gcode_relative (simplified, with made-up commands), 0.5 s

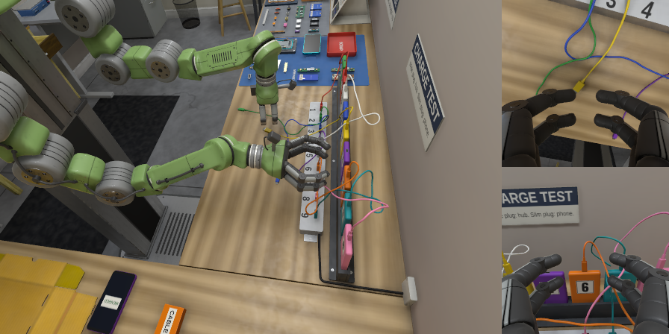R 733 -96 199, 100 -2 -9, -2 -100 -1, 64, tips 18 -39 142, 18 40 141, -18 40 141, -18 -40 142. L 552 185 84, -4 1 -100, 19 -98 -2, 24, tips 18 20 130, 18 -20 130, -18 -20 130, -18 20 130. Base. Camera 707 -532 756, -21 59 -78, 98 17 -14

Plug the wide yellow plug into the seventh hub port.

T1 G91 G1 X-45.1 Y-4.0 Z-4.5 A3.5 B20.6 C-0.8 S63.4
T2 G91 G1 X8.3 Y8.5 Z-34.6 A-0.9 B1.0 C-29.4 S24.5
